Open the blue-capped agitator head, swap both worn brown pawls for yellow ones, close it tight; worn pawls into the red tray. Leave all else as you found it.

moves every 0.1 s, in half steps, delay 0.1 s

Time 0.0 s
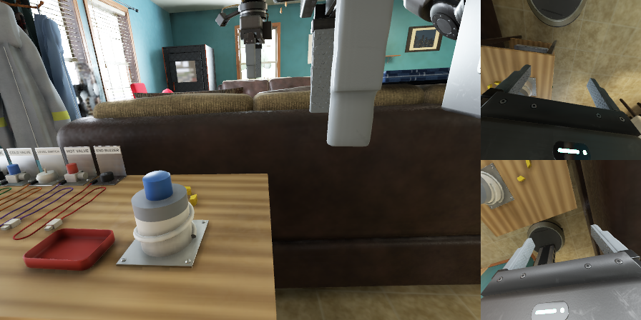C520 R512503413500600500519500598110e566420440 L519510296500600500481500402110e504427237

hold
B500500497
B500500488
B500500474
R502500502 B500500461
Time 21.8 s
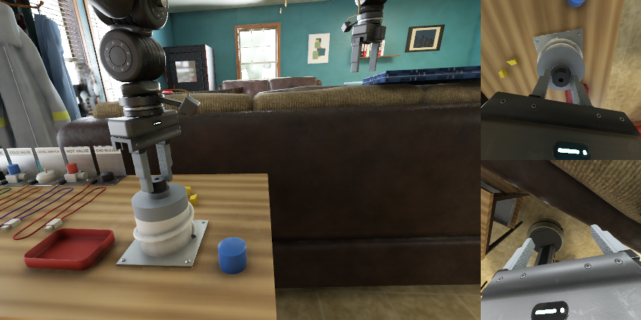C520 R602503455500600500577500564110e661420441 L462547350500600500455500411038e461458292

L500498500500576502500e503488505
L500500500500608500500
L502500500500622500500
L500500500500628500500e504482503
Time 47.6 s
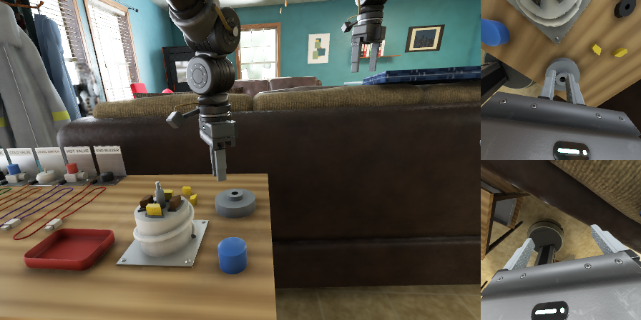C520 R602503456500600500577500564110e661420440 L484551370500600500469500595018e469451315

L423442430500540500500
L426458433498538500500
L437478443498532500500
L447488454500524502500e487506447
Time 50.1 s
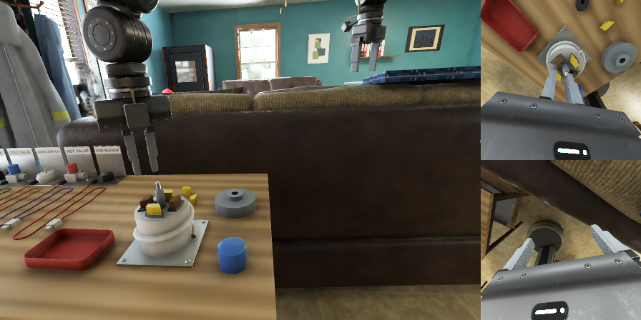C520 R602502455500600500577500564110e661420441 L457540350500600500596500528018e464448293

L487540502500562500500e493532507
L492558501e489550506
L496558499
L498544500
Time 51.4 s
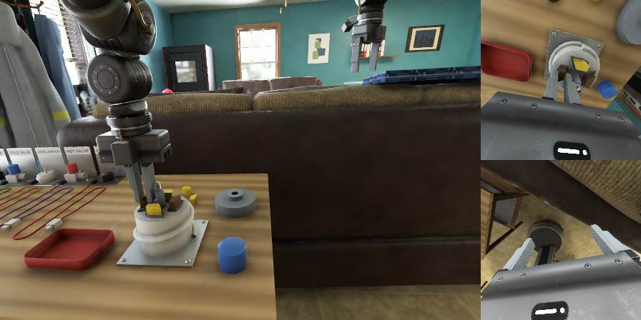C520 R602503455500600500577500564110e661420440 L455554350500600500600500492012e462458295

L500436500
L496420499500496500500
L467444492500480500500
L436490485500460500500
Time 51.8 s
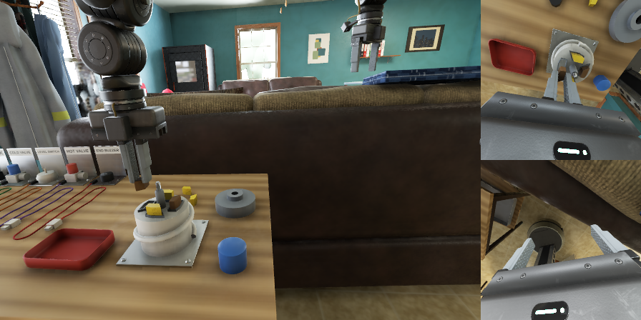C520 R602502455500600500577500564110e661420440 L452542349500600500600500497012e463452293

L414542479500446500500
L406572478500442500500
L414582479500444500500
L428576484500448502500
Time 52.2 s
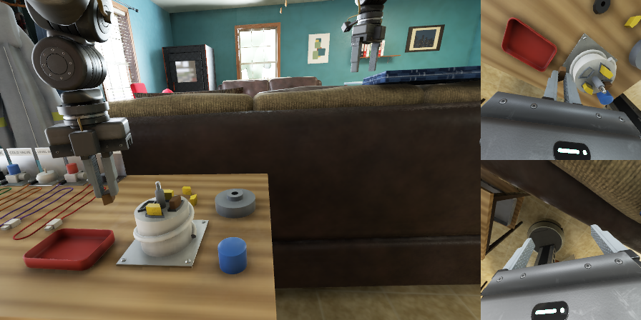C520 R602503455500600500577500564110e661420440 L435553345501600500594499534012e461461294

L442564486499458504500
L453552488500466502500
L467536492502476502500
L478524496502486500500
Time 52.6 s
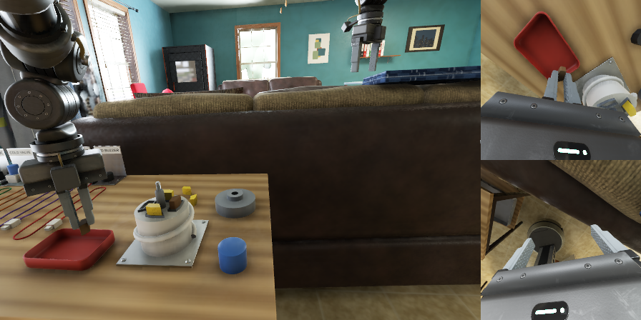C520 R602503456500600500577500564110e661420440 L425564342500600500583500556012e461470298

L490510498500494500500
hold
hold
hold
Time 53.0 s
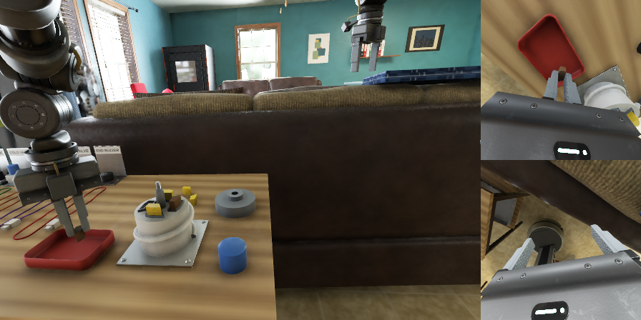C520 R602503456500600500577500564110e661420440 L424565342500600500581500559012e461471299

hold
L498516502
L496532501
L496540501
L498538502
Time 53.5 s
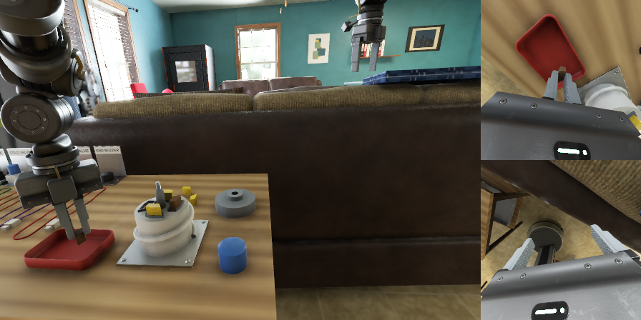C520 R602503455500600500577500564110e661420440 L424569342500600500581500559012e461474301

L500528502
L502520500502500502510
hold
L500508498500500500500
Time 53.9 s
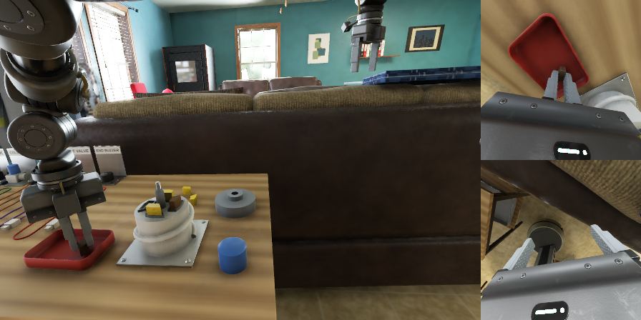C520 R602502455500600500577500564110e661420440 L423574343499600500581500559015e462477301

L498504500
hold
hold
hold
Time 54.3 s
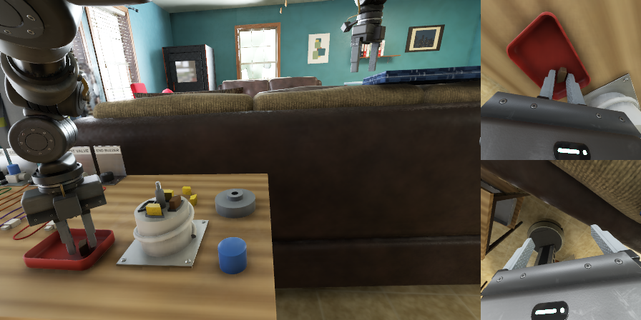C520 R602503456500600500577500564110e661420440 L423575343500600500581500559022e462477302

hold
L500482502
L505464507500498500509
L521456530500490500500
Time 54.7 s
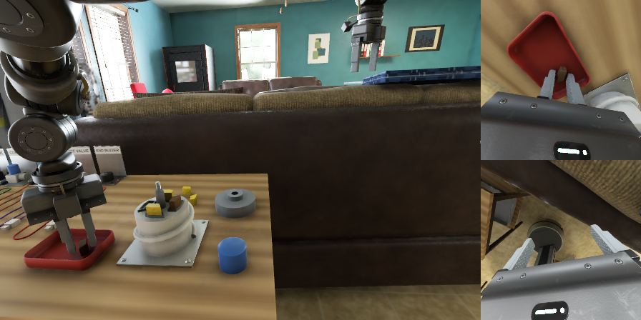C520 R602503455500600500577500564110e661420440 L423573343500600500581500559022e462475301

L539462557500480500500
L556478587500470500500
L567492605500464500500
L572502612500462500500
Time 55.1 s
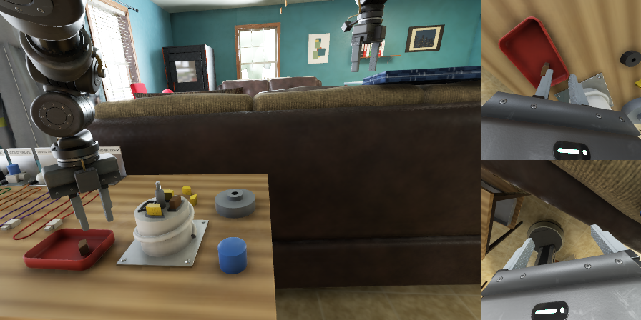C520 R602502455500600500577500564110e661420440 L432566355500600500571500570031e464474310

L573504610500460500500
L573502610500460500500
L573502610500462500500
L569502605500464500500
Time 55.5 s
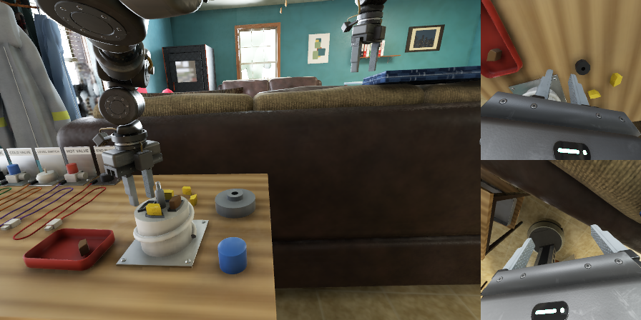C520 R602502455500600500577500564110e661420440 L446567378500600500549500587031e472477328

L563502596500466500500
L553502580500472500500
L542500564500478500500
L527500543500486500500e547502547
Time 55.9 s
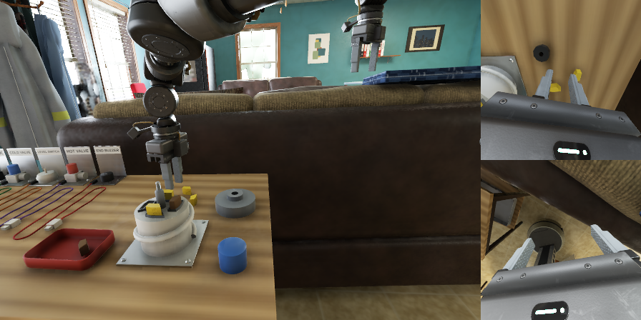C520 R602503456500600500577500564110e661420440 L458567396500600500529500596031e485481345

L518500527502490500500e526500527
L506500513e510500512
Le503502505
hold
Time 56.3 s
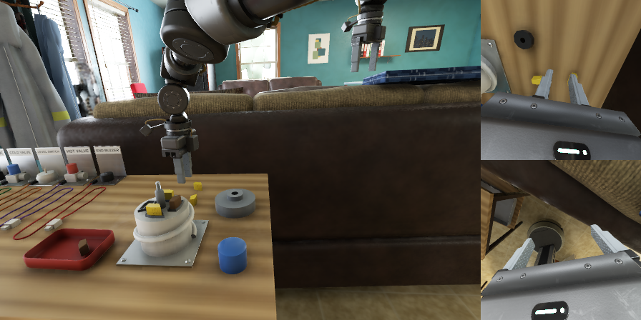C520 R602503455500600500577500564110e661420441 L461568401500600500523500597031e489481349

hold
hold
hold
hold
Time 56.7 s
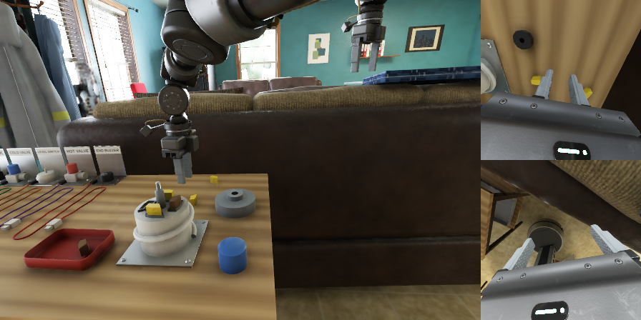C520 R602503455500600500577500564110e661420441 L461568401500600500523500597031e489481349

L509500508500502500500
L519500517500504500500
L532500528500508500500
L539500535500510500500
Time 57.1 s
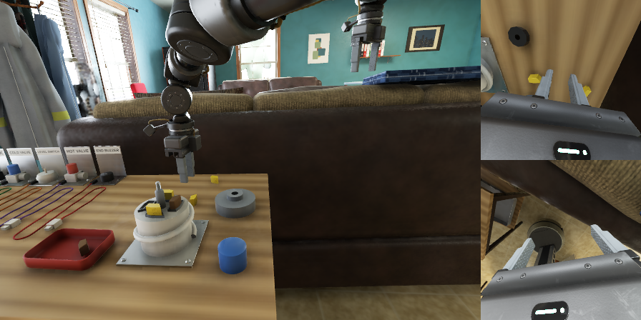C520 R602503455500600500577500564110e661420441 L464568404500600500526500597031e492481352

L539500535500510500500
L533500530500508500500
L523498522500506500500
L514498515
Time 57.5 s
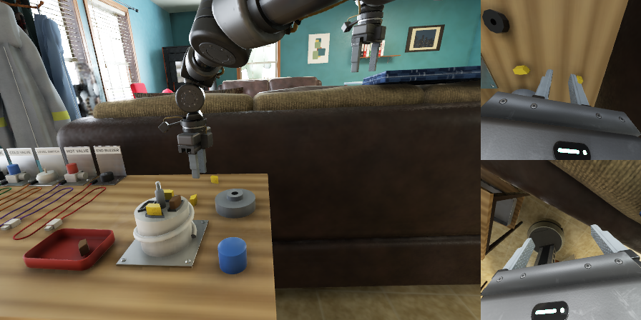C520 R602503456500600500577500564110e661420441 L470568410500600500532500595031e499482358

L507500507500502500500
hold
hold
hold
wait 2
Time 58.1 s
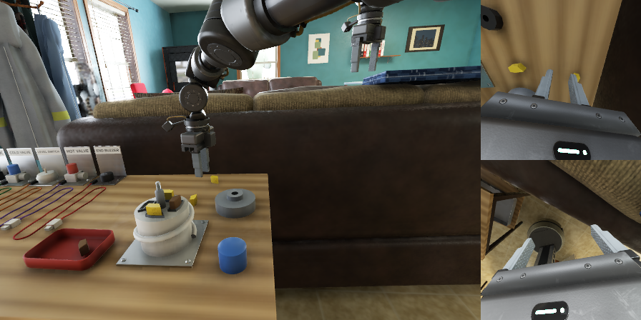C520 R602503455500600500577500564110e661420441 L471568411500600500532500595031e501483359

hold
L510500510500502500500
L521500520500504500500
L529500529500506500500
L531500530500506500500
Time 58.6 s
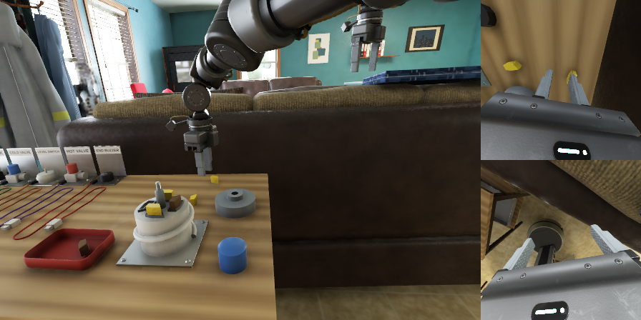C520 R602503455500600500577500564110e661420441 L474568414500600500534500594031e506484362

L526498525500506500500
L517498517
L507498509
L503502505
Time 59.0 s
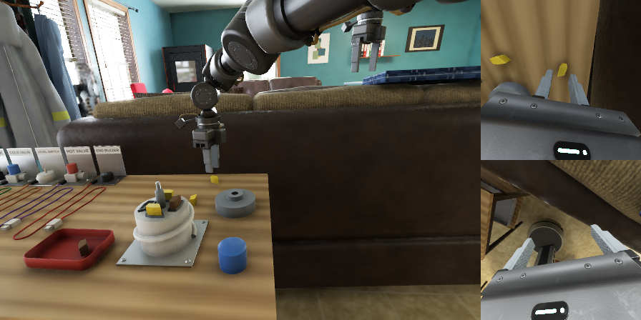C520 R602503455500600500577500564110e661420441 L478567419500600500537500593031e511485364

hold
hold
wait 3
L502512498500506500500
L506526499500510500500
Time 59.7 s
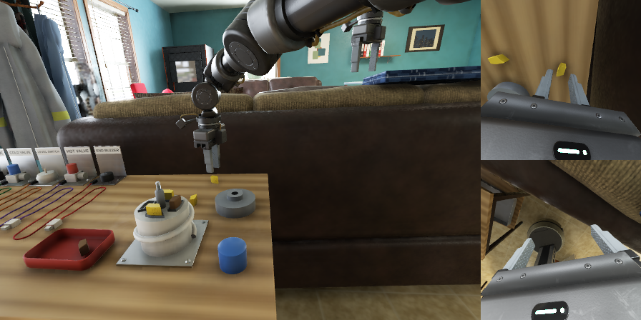C520 R602503455500600500577500564110e661420441 L478568419500600500537500593031e511485364

L506534499500508500500
L502532500500504500500
L500524500
L500516500
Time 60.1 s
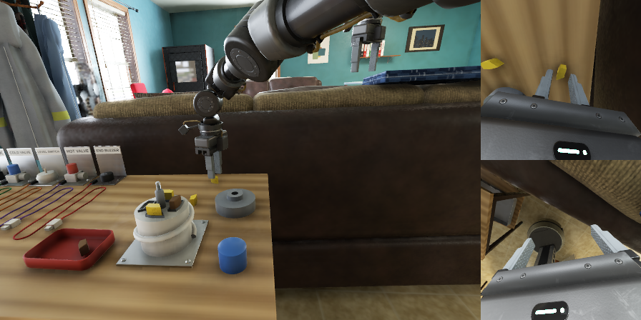C520 R602503456500600500577500564110e661420441 L479574418500600500542500591031e512489364

hold
L500502500
hold
L498500500500500500468
hold
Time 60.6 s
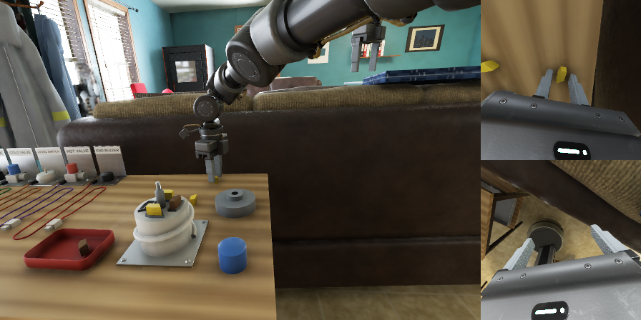C520 R602503455500600500577500564110e661420441 L479576419500600500542500591031e512490364

L500500500
hold
hold
hold
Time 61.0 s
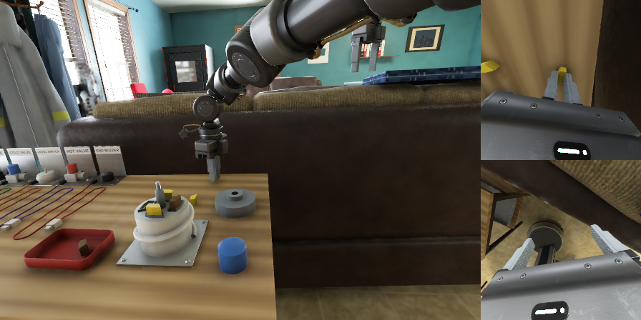C520 R602503455500600500577500564110e661420441 L479576419500600500542500591012e512490364

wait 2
L500484500
L498464498
L494438487500506500500e452434484
L489426468498514500500e419408462
L479428444500528500500e384404430
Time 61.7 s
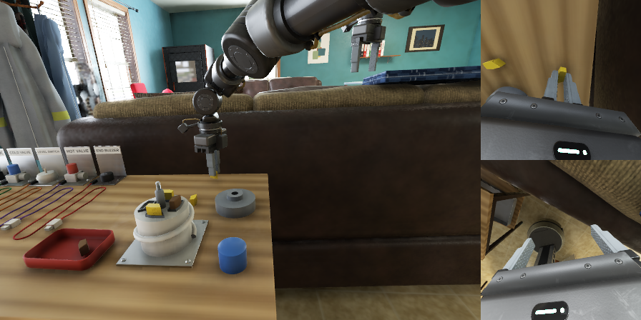C520 R602503456500600500577500564110e661420440 L479568417500600500544500590012e504479361

L471444420500542500500
L466452403500550498500
L462454392498556498500
L460452388498558498500
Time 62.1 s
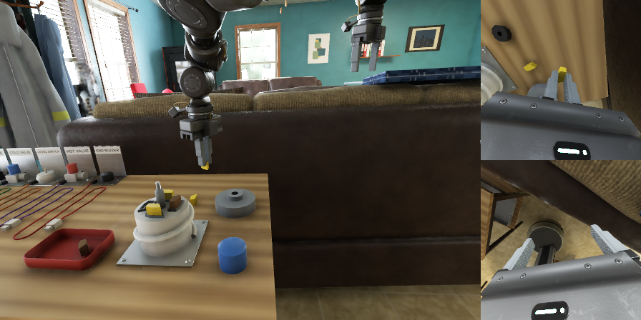C520 R602502455500600500577500564110e661420440 L473556401499600500568500574012e482464341

L461454386498558500500
L459454383500558500500
L457454383498558500500
L457454385498558498500
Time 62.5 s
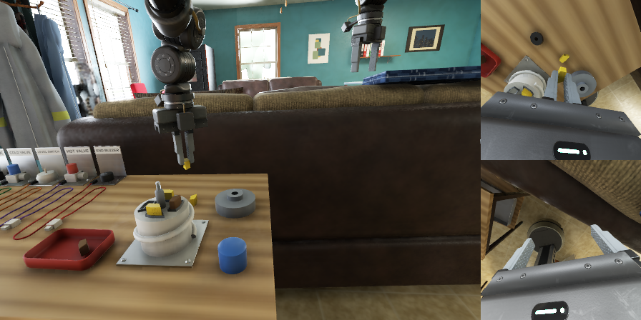C520 R602503456500600500577500564110e661420440 L465547379499600501591500541012e470453318

L459456385498556500500
L462468392498552500500
L466486403498550500500
L475514431498538500500
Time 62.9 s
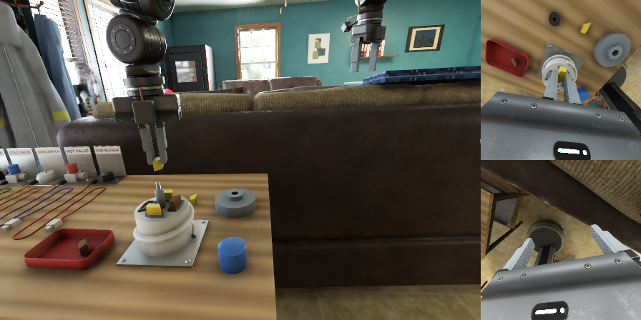C520 R602503455500600500577500564110e661420440 L457539357499600500600501505012e465447298

L486542465500520500500
L496550489e489538496
L500538500
L502520502
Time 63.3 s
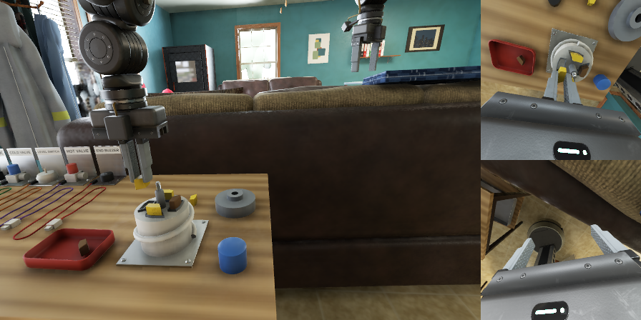C520 R602502455500600500577500564110e661420440 L455546350500600500600500491012e463453294

L500508500
hold
L500500500
hold
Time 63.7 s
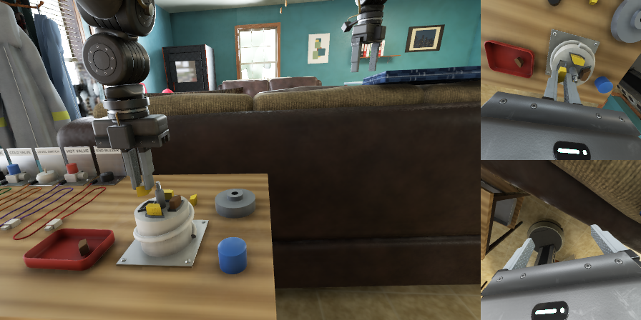C520 R602503455500600500577500564110e661420441 L455548350500600500600500491012e463454294

hold
hold
L500510500
L500522500
L500530500
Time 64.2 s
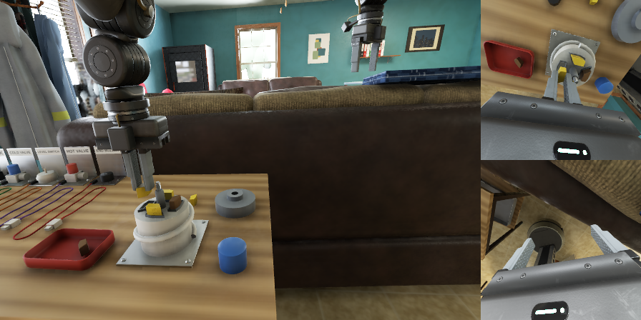C520 R602502455500600500577500564110e661420441 L455550350500600500600500492012e462455295

L500528500
L500522500
L500518500
L500510500e498514500
